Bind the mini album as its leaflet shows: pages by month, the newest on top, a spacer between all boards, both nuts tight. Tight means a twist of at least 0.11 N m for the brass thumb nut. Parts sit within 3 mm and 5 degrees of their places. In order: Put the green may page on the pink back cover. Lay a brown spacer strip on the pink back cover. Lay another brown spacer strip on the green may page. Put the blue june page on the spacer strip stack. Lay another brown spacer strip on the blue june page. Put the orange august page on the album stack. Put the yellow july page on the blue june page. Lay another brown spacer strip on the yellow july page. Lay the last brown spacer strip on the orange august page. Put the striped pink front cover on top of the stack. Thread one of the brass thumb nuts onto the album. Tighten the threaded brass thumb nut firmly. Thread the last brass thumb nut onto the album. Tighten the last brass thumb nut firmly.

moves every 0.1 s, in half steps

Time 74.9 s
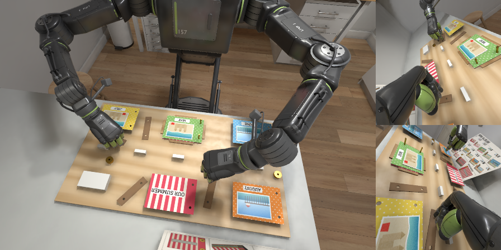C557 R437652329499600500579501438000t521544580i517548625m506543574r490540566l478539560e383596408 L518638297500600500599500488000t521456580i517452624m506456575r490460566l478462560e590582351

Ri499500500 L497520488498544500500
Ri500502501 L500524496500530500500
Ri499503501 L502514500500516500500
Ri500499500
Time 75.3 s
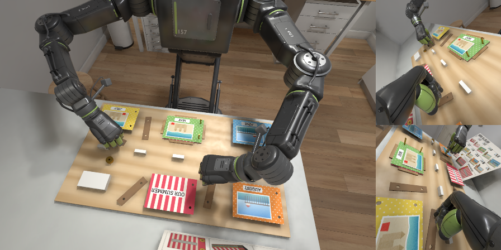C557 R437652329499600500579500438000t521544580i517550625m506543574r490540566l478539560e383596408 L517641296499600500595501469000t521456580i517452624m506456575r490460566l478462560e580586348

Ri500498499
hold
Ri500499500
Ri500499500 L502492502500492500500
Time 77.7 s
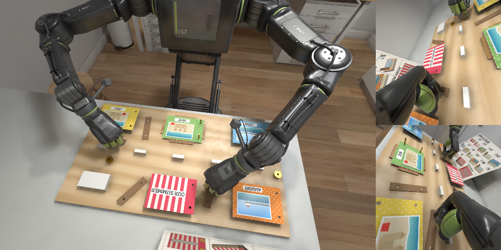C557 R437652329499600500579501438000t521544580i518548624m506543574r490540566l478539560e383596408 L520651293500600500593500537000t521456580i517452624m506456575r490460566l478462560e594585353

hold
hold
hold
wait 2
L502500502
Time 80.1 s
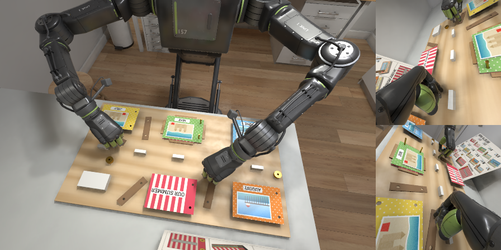C557 R437652329499600500579501438000t521544580i518547624m506543574r490540566l478539560e383596408 L519652302500600500593500537000t521456580i517452624m506456575r490460566l478462560e599583355

hold
hold
R500498502500500498500 L502490498
L501482494
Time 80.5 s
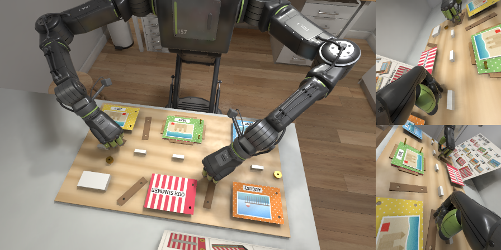C557 R437652329500600500579500438000t521544580i518548625m506543574r490540566l478539560e383596408 L519652302500600500593500537000t521456580i517452624m506456575r490460566l478462560e599583355

R498498502 L502480484
Ri499500500 L505484475
L509492469
L507498469
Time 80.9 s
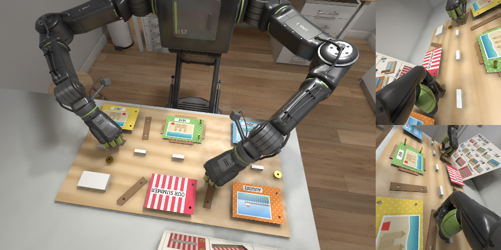C557 R437652329500600500579500438000t521544580i517548624m506543574r490540566l478539560e383596409 L520649297500600500593500537000t521456580i517452624m506456575r490460566l478462560e597583354

L506506477
R502500502 L503510488
L502510496
Ri500501500 L502508500
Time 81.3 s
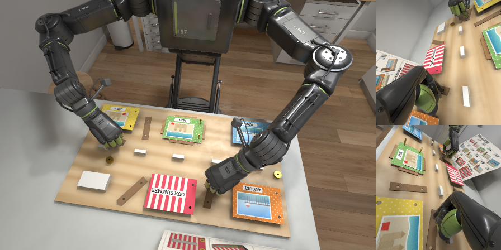C557 R437652329500600500579500438000t521544580i517547624m506543574r490540566l478539560e383596409 L520651293500600500593500536000t521456580i517452624m506456575r490460566l478462560e595586353

R500502502 L502506502
L502504502
hold
Ri499503501 L502502502
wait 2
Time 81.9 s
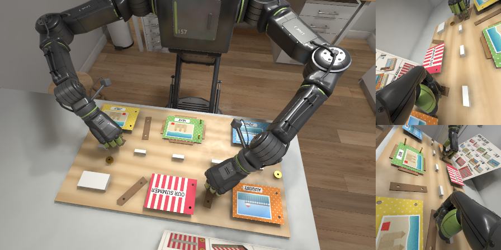C557 R437652329500600500579500438000t521544580i517547624m506543574r490540566l478539560e383597409 L520652293499600500593501537000t521456580i517453624m506456575r490460566l478462560e595586353

R502502502i499503501 L502504504
R504502502i499504501 L503504506
R508502501 L505504510
R512502499 L505502512
R518500498 L505502514
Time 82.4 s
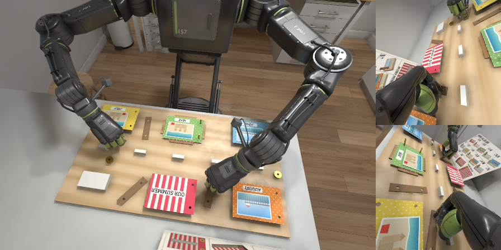C557 R438652329500600500579500438000t521544580i518545624m506543574r490540566l478539560e383597408 L521652294500600500593500537000t521456580i517452624m506456575r490460566l478462560e596586353

R524500498 L504500516
R528500497 L502500520
R530500497i499506502 L502502520
R532500495 L502502520
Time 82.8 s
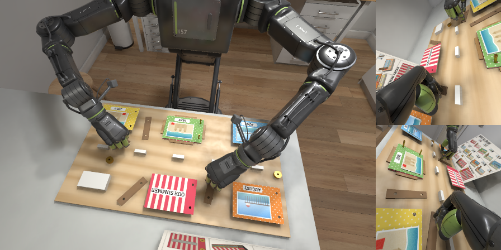C557 R443652328500600500579500438000t521544580i518546624m506543574r490540566l478539560e385597405 L521652297500600500593500537000t521456580i517452625m506456575r490460566l478462560e599585355

R534500494i499506502 L500500522
R534502496i499506502 L498500520
R534502496 L498500518
R530502497i499506502 L498500518
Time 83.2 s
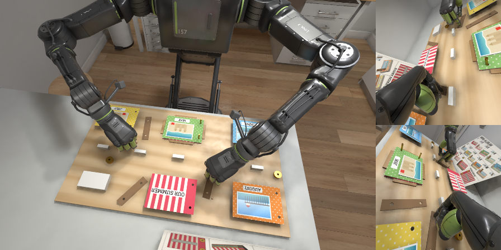C557 R450652326500600500579500438000t521544580i517547624m506543574r490540566l478539560e387598401 L521652301500600500593500537000t521456580i517452624m506456575r490460566l478462560e601585356

R526502497 L500500518
R520502498 L499500514
Ri499506502
hold
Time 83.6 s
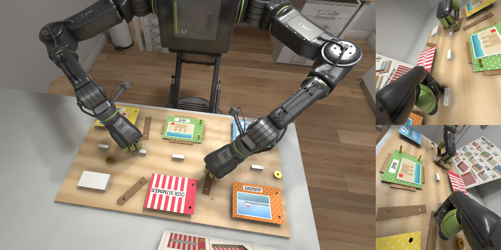C557 R454652326500600500579500438000t521544580i517548624m506543574r490540566l478539560e389599399 L521652304500600500593500537000t521456580i517453624m506456575r490460566l478462560e602584356

hold
R502494502 L500492502
R502484502 L500482502
R502466502 L500462500
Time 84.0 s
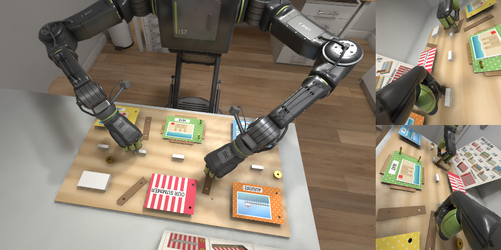C557 R454650326500600500579500438000t521544580i516553626m506543574r490540566l478539560e389598399 L521650304500600500593500537000t521456580i517452624m506456575r490460566l478462560e602583356

R502450500i501497499 L500446502500496500500
R504442483i501495499 L500446500500476500500
R510442463 L498458498502454500500e500448504
R516460438 L496472496502442500500e490442501
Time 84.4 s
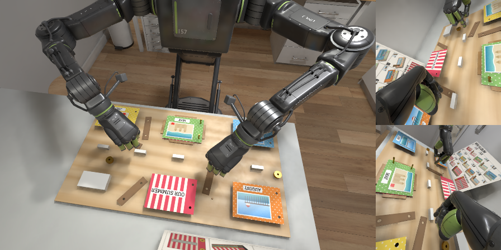C557 R455639320500600500579500438000t521544580i517548624m506543574r490540566l478539560e390594395 L521640303500600500582499558000t521456580i517452624m506456575r490460566l478462560e603575357

R518482420 L495480494500438500500
R519492416 L497486494500434500500
R518496422e556494444 L497488494502434502500
R515500432 L495490494502434502500
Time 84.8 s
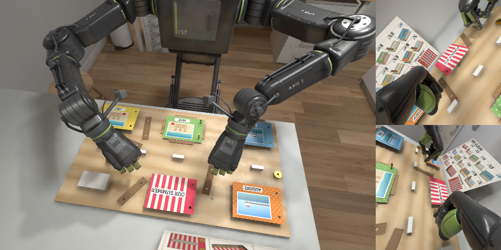C557 R459637301501600501579500438000t521544580i518547624m506543574r490540566l478539560e402594382 L520638301500600501544500590000t521456580i517452624m506456575r490460566l478462560e599567356

R514504440 L495492492500434500500
R511514453 L495494492500434498500
R508520463 L495496492502434498500e446492480
R504524479498500502500 L495498492502436500500e440492480
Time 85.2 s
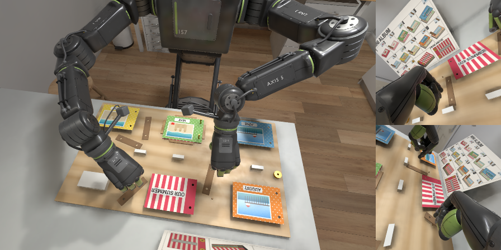C557 R461641291501600501579500438000t521544580i518547624m506543574r490540566l478539560e413595374 L519637299500600500495499600000t521456580i517452624m506456575r490460566l478462560e589566353

R501522494 L495500490500436500500e436498481
R500514500498500500500 L495500492500436498500e436506483
L495500492500436498500e430510483
L497504492502434500500e434514487
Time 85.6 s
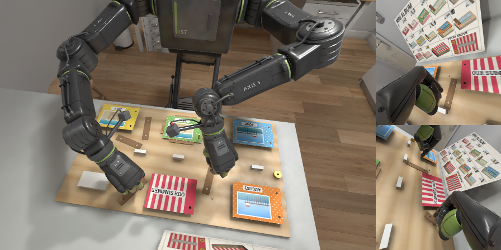C557 R461644291500600500579500439000t521544580i518547624m506543574r490540566l478539560e414596373 L518637297500600500448500586000t521456580i517452624m506456575r490460566l478462560e576566349

L497504492500436500500e432516489
L497508492500436498500
L497510494500436498500
L500516496500438500500
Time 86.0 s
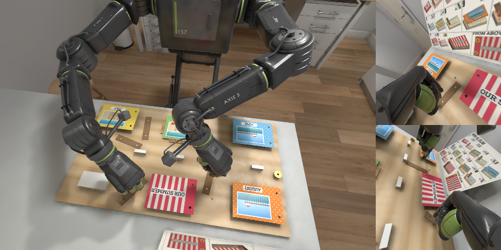C557 R461644291500600500579500439000t521544580i518547624m506543574r490540566l478539560e414596374 L517640295500600500414500550000t521456580i517452624m506456575r490460566l478462560e562571347

L502518498500444500500
L502512500500466500500
hold
hold
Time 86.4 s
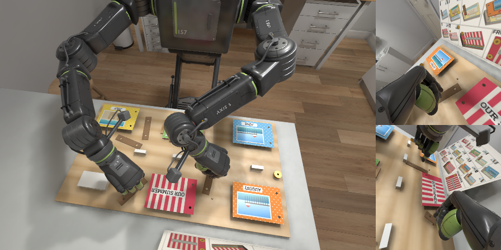C557 R461644291500600500579500439000t521544580i518547624m506543574r490540566l478539560e414596374 L517642295500600500405500531000t521456580i517452624m506456575r490460566l478462560e554576347

hold
L502498502500500500500
Lt500500502i500497501
Lt499501516i498483504
Lt497517537i497462503
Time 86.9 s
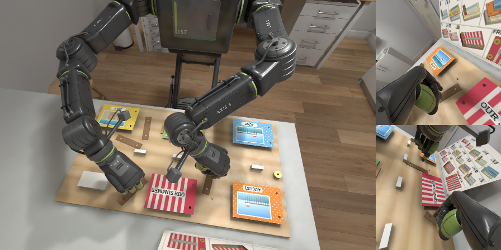C557 R461644291500600500579500438000t521544580i518547624m506543574r490540566l478539560e414596374 L517642295500600500405500531000t521456590i516442627m506456575r490460566l478462560e554576347

Lt495546541i498457501
Lt496552526i500459495l501499499
Lt497539507
Lt499518498
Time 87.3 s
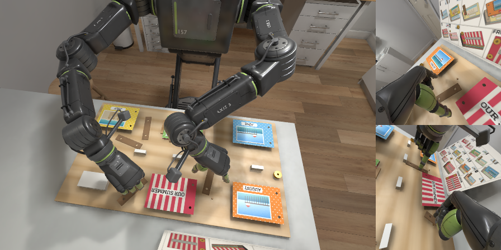C557 R461644291500600500579500439000t521544580i518547624m506543574r490540566l478539560e414596374 L517642295500600500405500531065t515508624i515399625m506456575r490460566l478461559e554576347

Lt499507498
hold
hold
hold
hold
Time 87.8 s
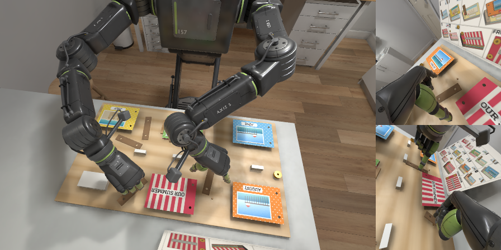C557 R461644291500600500579500439000t521544580i518547624m506543574r490540566l478539560e414596374 L517642295500600500405500531070t515512623i515398625m506456575r490460566l479461559e554576347

R500510504 L500502502t500494502i500503501
R500522504 L500506502t500484501i499512501
R500524502 L500510500t500484499i500511500
R502520502 L502512500i500509497
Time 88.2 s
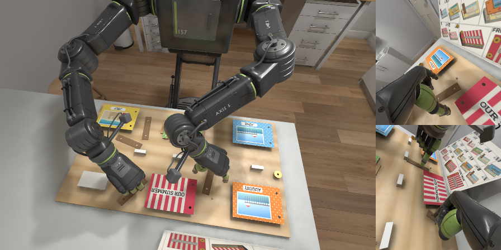C557 R461648291500600500579500439000t521544580i518547624m506543574r490540566l478539560e414598374 L517644295500600500405500531051t515498624i515409626m506456575r490460566l479461559e554577347

R502514502 L502516500t500493493i500508489
R502510502 L500518500500498500500t501490487i501511483
R502508502 L498518500t501490485i501510485
R500508504 L500518500t501489489i501509492
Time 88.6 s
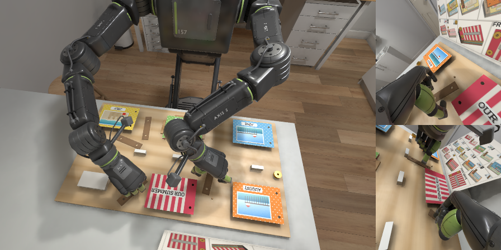C557 R461651291500600500579500438000t521544580i518547624m506543574r490540566l478539560e415600374 L517648294500600500405500530032t516486612i516422610m506456575r490460566l479461559e552580347

L502522502t499499498i500500499m500500499e490510501
L502526502t500496499i501503499m500500497r500500498l500500499
L500524502t500499499i500501500m500501500r500500499l500501500
R502502502 L502520502500500498500t501496498i501505499m500501500l501500500
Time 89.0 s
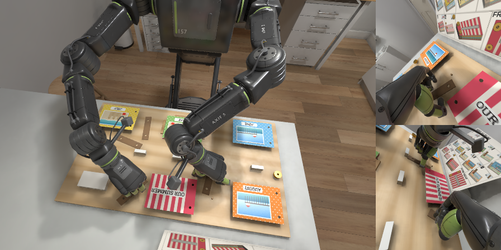C557 R461651291500600500579500438000t521544580i518547624m506543574r490540566l478539560e415600374 L516654294500600500405500530025t516481608i517426607m506456573r490460565l478461559e551583347

Ri499502501 L502516502t501495498i501506499m500500498r500500497l501500498
Ri499503501 L500514502t500500499i500501500m500499501r500500501l500500501
L500506502t500498499i500502499m500499500r500500501l500500501
Ri499503501 Lt500500501i499498501m500500502r500500502
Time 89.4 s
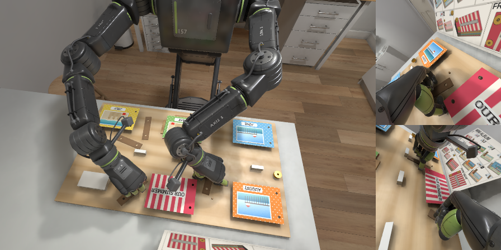C557 R461651291500600500579499438000t521544580i517547624m506543574r490540566l478539560e415600374 L516657294501600500405501530021t516479606i517430607m506456573r490460565l479461559e550585347

hold
Ri499503501
Ri499504501 Li500499500
L502504502
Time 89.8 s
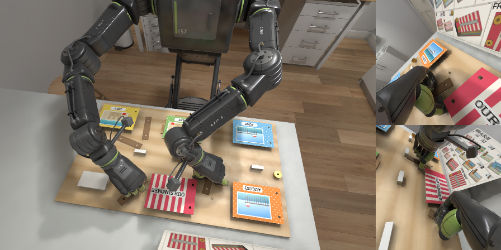C557 R461651291500600500579500438000t521544580i517547624m506543574r490540566l478539560e415600374 L516657294501600500405500530020t517478607i517428608m506456574r490460566l479461559e550585347

L502508502
R502498502i499505501 L500498502
hold
Ri499505502 L502498502
